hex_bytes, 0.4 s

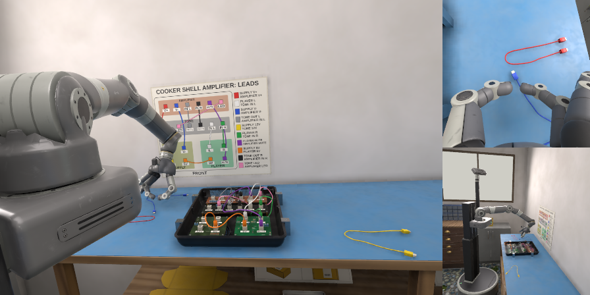R -306 387 964, -22 84 -49, -96 -9 28, 13, tips 0 -19 158, 30 123 158, 0 17 160, -30 122 159. Base. Camera 437, -2 19 98, 100 8 0

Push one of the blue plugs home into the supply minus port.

7D781A83A7F98107FAEAA800800800800800800800800800800800800800800800
